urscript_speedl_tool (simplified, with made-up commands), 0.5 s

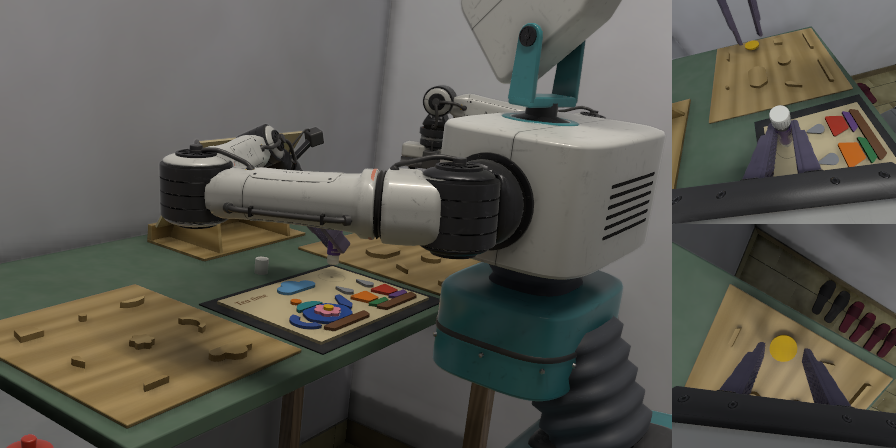R 231 421 1702, 0 100 -1, 95 -1 -30, 60. L 36 396 1401, 52 68 51, 70 0 -71, 23. Camera 469, 2 25 97, 100 -9 0

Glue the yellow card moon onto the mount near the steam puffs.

right: speedl(in_tool([0.002, -0.001, 0.020, 0.01, 0.01, 0.01]), a=5)
right: rq_move(135)
left: speedl(in_tool([-0.019, 0.000, 0.018, 0.00, 0.00, 0.00]), a=5)
left: rq_move(255)
